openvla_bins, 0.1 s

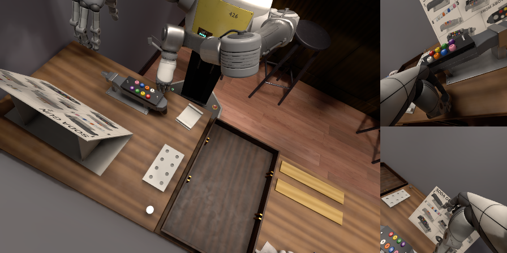R -224 -256 513, -19 41 89, -34 82 -46, 104, tips 9 -10 133, 25 112 135, 7 113 135, -11 113 131. L -133 -171 878, -19 41 89, 9 -89 44, 10, tips 16 -32 134, 16 -68 135, 7 -47 77, -11 -44 69. Base. Camera 766, 19 -42 -89

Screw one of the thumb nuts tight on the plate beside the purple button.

128 128 128 128 128 128 255 128 128 128 128 128 128 128 128 128 128 128 128 129 123 118 127 130 131 0 128 128 128 128 128 128 128 128 127 128 128 127 128 128 128
